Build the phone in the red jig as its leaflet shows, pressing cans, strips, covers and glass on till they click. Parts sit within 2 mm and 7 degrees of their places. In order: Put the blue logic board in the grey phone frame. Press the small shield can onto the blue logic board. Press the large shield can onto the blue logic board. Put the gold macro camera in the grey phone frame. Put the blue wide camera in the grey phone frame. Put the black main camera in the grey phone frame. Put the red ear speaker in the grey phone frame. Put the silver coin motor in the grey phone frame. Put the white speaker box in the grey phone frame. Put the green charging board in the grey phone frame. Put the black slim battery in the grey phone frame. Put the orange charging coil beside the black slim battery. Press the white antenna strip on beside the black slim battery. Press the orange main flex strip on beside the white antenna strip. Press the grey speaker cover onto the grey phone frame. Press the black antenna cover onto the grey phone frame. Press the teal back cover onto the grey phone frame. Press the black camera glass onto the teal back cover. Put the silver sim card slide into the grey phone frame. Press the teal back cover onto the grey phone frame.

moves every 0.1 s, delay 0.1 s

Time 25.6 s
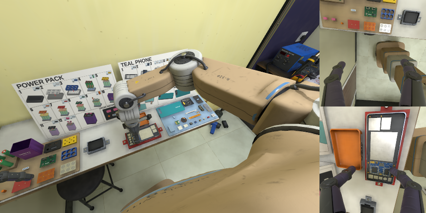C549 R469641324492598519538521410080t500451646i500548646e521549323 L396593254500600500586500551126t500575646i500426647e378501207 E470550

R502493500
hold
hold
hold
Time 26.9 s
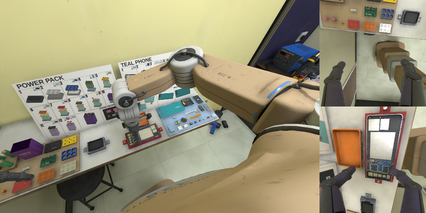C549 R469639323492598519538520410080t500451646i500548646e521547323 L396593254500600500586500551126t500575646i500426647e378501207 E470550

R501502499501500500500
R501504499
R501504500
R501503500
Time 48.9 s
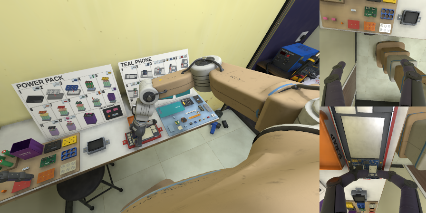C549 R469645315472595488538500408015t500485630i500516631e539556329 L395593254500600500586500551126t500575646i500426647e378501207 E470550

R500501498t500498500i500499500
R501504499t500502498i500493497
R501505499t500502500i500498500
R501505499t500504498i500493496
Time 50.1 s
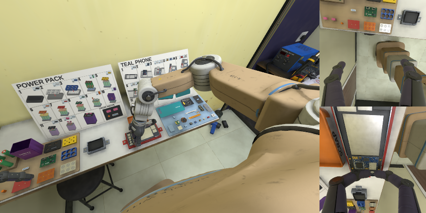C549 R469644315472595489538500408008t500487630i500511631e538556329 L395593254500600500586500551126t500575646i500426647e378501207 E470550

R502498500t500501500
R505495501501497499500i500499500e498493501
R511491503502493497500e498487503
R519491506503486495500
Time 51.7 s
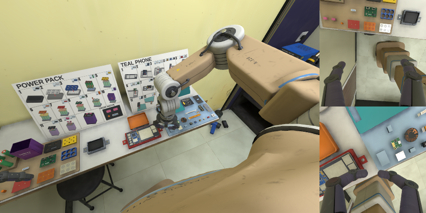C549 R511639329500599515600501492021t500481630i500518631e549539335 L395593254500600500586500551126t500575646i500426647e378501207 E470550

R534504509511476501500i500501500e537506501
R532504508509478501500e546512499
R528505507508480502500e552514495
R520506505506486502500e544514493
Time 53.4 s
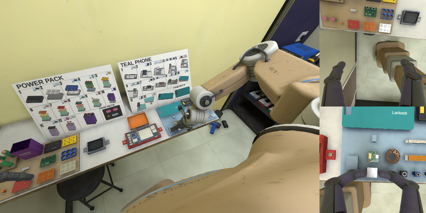C549 R529649335487594532592500538023t500480630i500519631e578548333 L395593254500600500586500551126t500575646i500426647e378501207 E470550

Rt500506500i500495500
hold
Ri500495500
Rt500499499i500498499
Rt500500498i500496497
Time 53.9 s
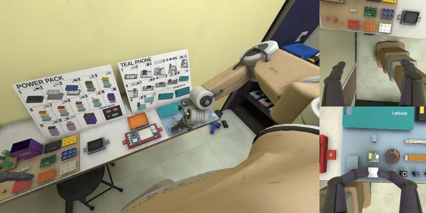C549 R529648335487594532592500538017t500484631i500517632e578548333 L395593254500600500586500551126t500575646i500426647e378501207 E470550

hold
Rt500502499
Ri500497499
hold
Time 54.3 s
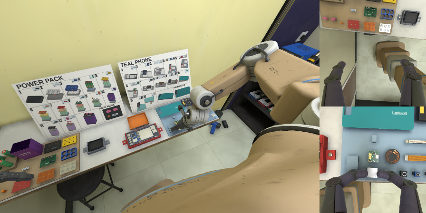C549 R529649335487594532592500538017t500482630i500516630e578548333 L395593254500600500586500551126t500575646i500426647e378501207 E470550

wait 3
R500499499
hold
hold
R500494499
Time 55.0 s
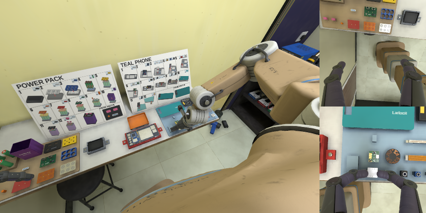C549 R529649335487594532592500538017t500482630i500516631e578548333 L395593254500600500586500551126t500575646i500426647e378501207 E470550

R499489499
R492486497
R481486496
R463488493
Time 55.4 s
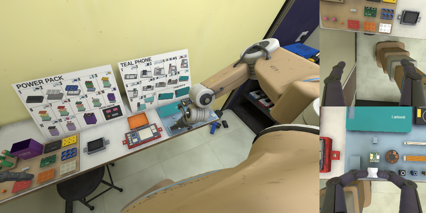C549 R527645335487594532592500538017t500482630i500516631e576546334 L395593254500600500586500551126t500575646i500426647e377501207 E470550

R447491490
R438493487
R437495487
R436497486
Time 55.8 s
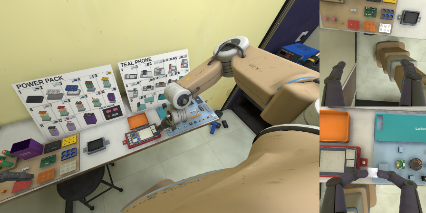C549 R506641331487594531592500538017t500482630i500516631e553546335 L395593254500600500586500551126t500575646i500426647e378501207 E470550

R437499486
R442502488
R447505489
R462508492501499501500
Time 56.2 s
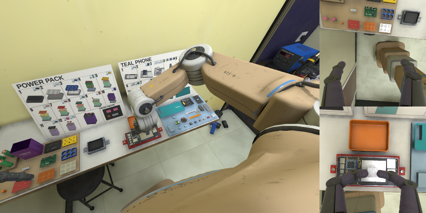C549 R478642326488594531593500538017t500482630i500516631e527548326 L396593254500600500586500551126t500575646i500426647e378501207 E470550

R478509496
R492506499
hold
hold
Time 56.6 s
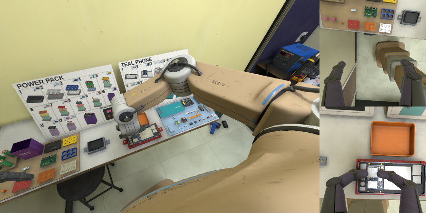C549 R467645323487594532592499538017t500482630i500516631e518551319 L396593254500600500586500551126t500575646i500426647e378501207 E470550

R501499499
hold
R501500500
R502502500
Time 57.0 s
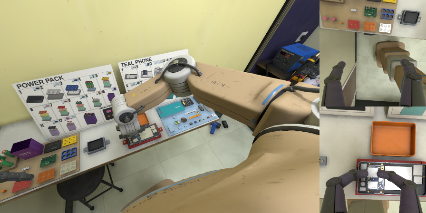C549 R466646323487594532592500539017t500482630i500516631e518552319 L396593254500600500586500551126t500575646i500426647e378501207 E470550

R502503500500501500500
R502503500
hold
R501499500
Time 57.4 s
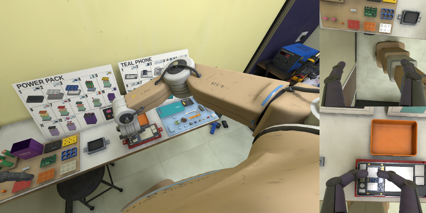C549 R467647323487594532593500538017t500482630i500516631e517553319 L396593254500600500586500551126t500575646i500426647e378501207 E470550

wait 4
R502499500
hold
hold
R502498500
hold
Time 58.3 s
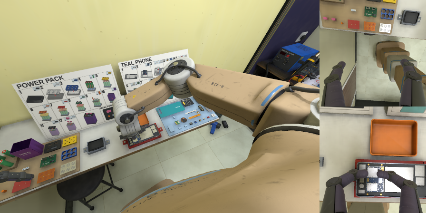C549 R467647324487594532593500538017t500482630i500516631e518553319 L396593254500600500586500551126t500575646i500426647e378501207 E470550

hold
Rt500501499i500498499
Rt500499500i500499500
Rt500498500i500502500
Rt500497500i500503500
Rt500498500i500504500
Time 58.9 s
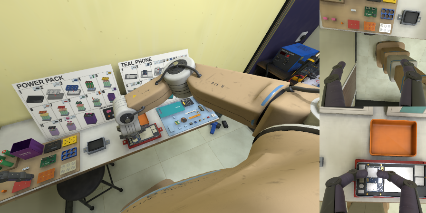C549 R467647324487594532593500538018t500482630i500516631e518553319 L396593254500600500586500551126t500575646i500426647e378501207 E470550

hold
hold
hold
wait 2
R502496499t500501500i500499500
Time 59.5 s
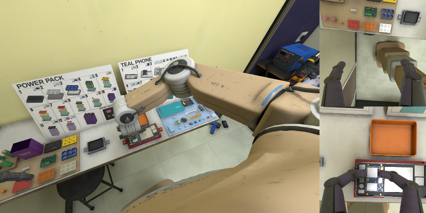C549 R467647324487594532593500538024t500480630i500520631e518553319 L396593254500600500586500551126t500575646i500426647e378501207 E470550

R501494500t500506500i500495500
R501495501
R500498502i500495500
Rt500502500i500495500
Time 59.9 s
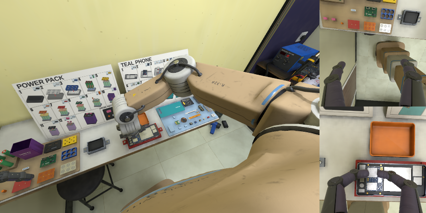C549 R467646324487594532593500538014t500485630i500516631e518552319 L396593254500600500586500551126t500575646i500426647e378501207 E470550

R501501500t500502500i500495500
R502503499t500503500i500496500
R502505499t500503500i500497500
Rt500501499i500495498
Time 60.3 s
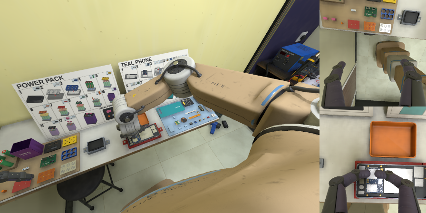C549 R466647325487594532593500538007t500488630i500511631e518552319 L396593254500600500586500551126t500575646i500426647e378501207 E470550

R501500499t500503498i500492496
R501494499t500502499i500495498
R501487500t500499501i500502501
R502488500t500497502i500507503
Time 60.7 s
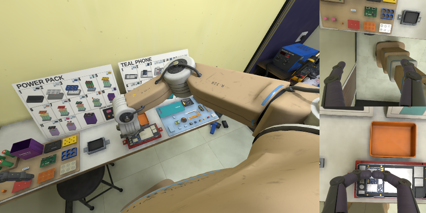C549 R466646324487594532592500538000t500490628i500505628e518552319 L396593254500600500586500551126t500575646i500426647e378501207 E470550

hold
hold
hold
R509494501t500501500i500499500
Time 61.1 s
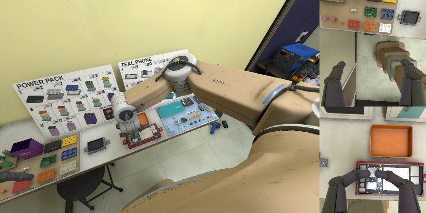C549 R466644325487594532593500538008t500487630i500512631e518551320 L396593254500600500586500551126t500575646i500426647e378501207 E470550

R519490504i500499500
R535490508e526490519
R548492511i500501500e537490523
R555493514i500501500e545490523
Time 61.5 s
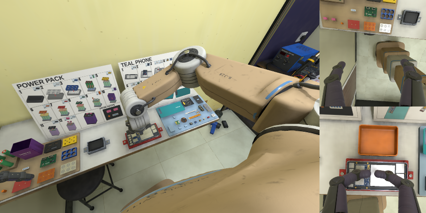C549 R477641327487594532592500538006t500488630i500511631e525548325 L396593254500600500586500551126t500575646i500426647e378501207 E470550

R558495514t500499500
R559495514
R557496513i500501500
R557498513
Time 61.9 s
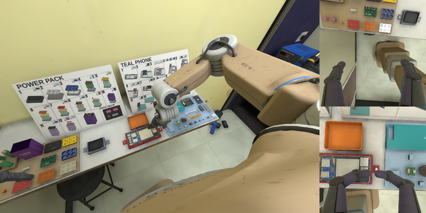C549 R502639333487594532592500538008t500487630i500512631e547544334 L395593254500600500586500551126t500575646i500426647e378501207 E470550

R558499514t500499500
R556499514
R556500513i500501500
R557502513
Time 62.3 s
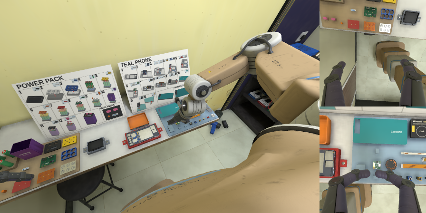C549 R527639340487594532593500538010t500487630i500513631e575542334 L395593254500600500586500551126t500575646i500426647e377501207 E470550

R557503513
R552503512
R547504511
R534506507
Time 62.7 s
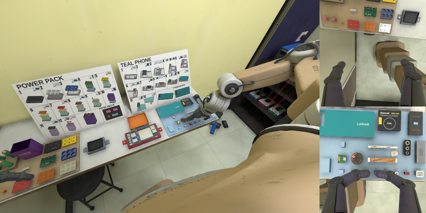C549 R551641346487594532593500538010t500487630i500513631e603541322 L395593254500600500586500551126t500575646i500426647e377501207 E470550

R520507504
R510504502
hold
R500498498
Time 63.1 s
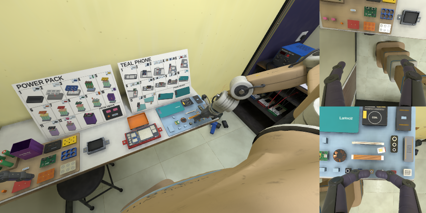C549 R559643348487594532592500538010t500487630i500513631e610542316 L395593254500600500586500551126t500575646i500426647e377501207 E470550

hold
hold
hold
R498499499
R498499498
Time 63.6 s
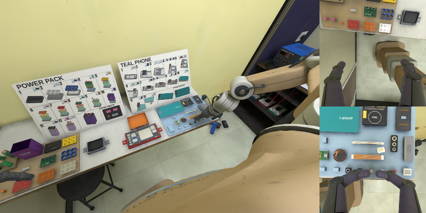C549 R559643348487594532593500538010t500487630i500513631e611541316 L395593254500600500586500551126t500575646i500426647e377501207 E470550

R499498498
hold
hold
hold
R500504499500499500500
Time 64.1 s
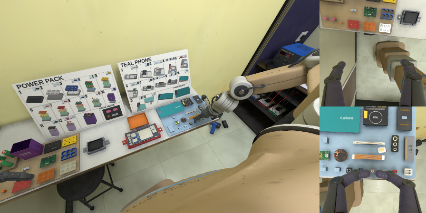C549 R558643348487594532593500538010t500487630i500513631e610542316 L395593254500600500586500551126t500575646i500426647e377501207 E470550

R500510500
R500509500
R499506499
R500502499500500500500
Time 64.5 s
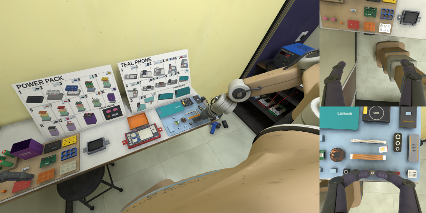C549 R558647348487594532592500539010t500487630i500513631e609543317 L395593254500600500586500551126t500575646i500426647e377501207 E470550

hold
R500498498
Rt500505500i500495500
hold
Rt500505500i500495500
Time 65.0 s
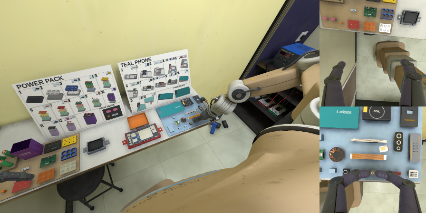C549 R558648348487594531592500539009t500488630i500513631e609543318 L395593254500600500586500551126t500575646i500426647e377501207 E470550

Rt500499500i500499500
Rt500501498i500496497
hold
Rt500502499i500496498
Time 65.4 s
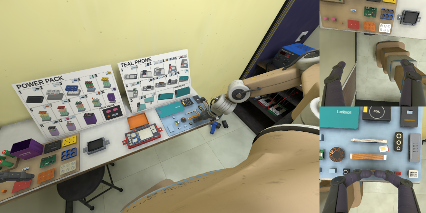C549 R558648348487594531592500539004t500490630i500510631e609543318 L395593254500600500586500551126t500575646i500426647e377501207 E470550

hold
hold
R500494499
R499489499
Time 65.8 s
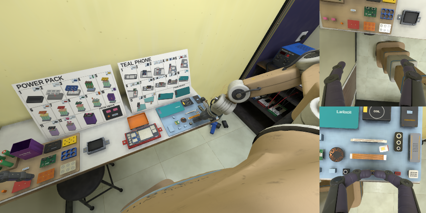C549 R558648348487594531592500539004t500489630i500510631e609543318 L395593254500600500586500551126t500575646i500426647e377501207 E470550

R492488497
R482489493
R466490488
R450491484
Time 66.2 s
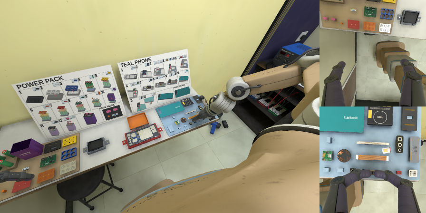C549 R556644347487594532592500539004t500489630i500510631e607542319 L395593254500600500586500551126t500575646i500426647e377501207 E470550

R442493481
R441494480
R441495480e426503526
R441496480
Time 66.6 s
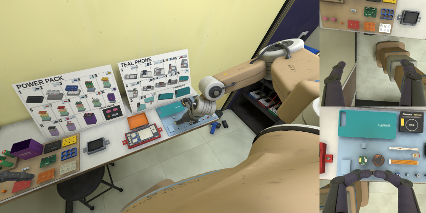C549 R531641339486594531592500539004t500489630i500510631e585545331 L395593254500600500586500551126t500575646i500426647e377501207 E470550

R441496480
R441498480
R442499480
R441500479
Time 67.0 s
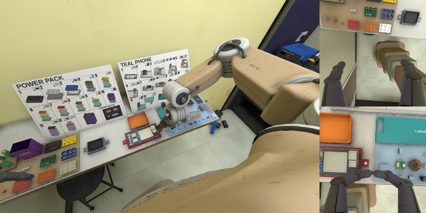C549 R505640331487594532592500539004t500489630i500510631e553547335 L395593254500600500586500551126t500575646i500426647e378501207 E470550

R441501479
R443502481
R446503482
R454504484
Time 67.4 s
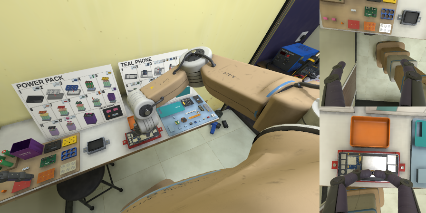C549 R479641322488594531592499538004t500489630i500510631e527550326 L396593254500600500586500551126t500575646i500426647e378501207 E470550

R467506488
R480507492
R492504497
hold
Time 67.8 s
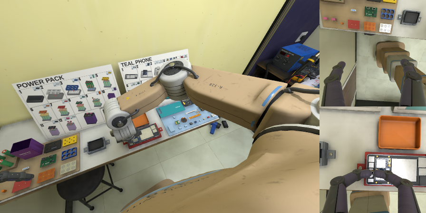C549 R463644317488594531592499538004t500489630i500510631e514553316 L396593254500600500586500551126t500575646i500426647e378501207 E470550

hold
hold
hold
hold
R502499500
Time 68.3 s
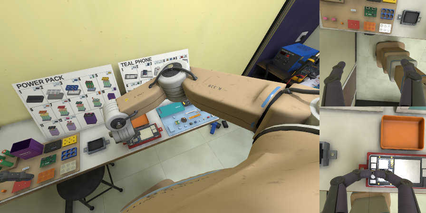C549 R462645317487594531592500539004t500489630i500510631e513553315 L396593254500600500586500551126t500575646i500426647e378501207 E470550

R503499501
hold
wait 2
R502500499
R502502499
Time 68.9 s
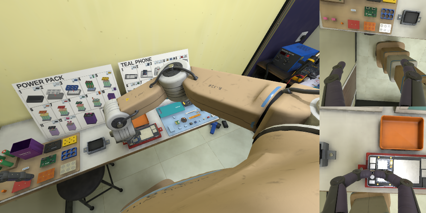C549 R463645317487594531592500539004t500489630i500510631e514553316 L396593254500600500586500551126t500575646i500426647e378501207 E470550

R502503499
R502502499
hold
R501499500
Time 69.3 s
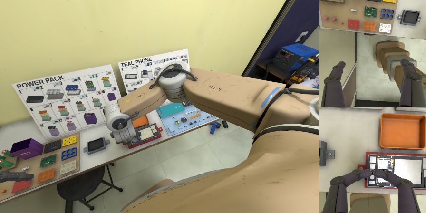C549 R463646317487594531592500539004t500489630i500510631e514554316 L396593254500600500586500551126t500575646i500426647e378501207 E470550

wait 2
Ri500498499
Rt500501500i500499500
Rt500499500i500501500
Rt500496500i500503500
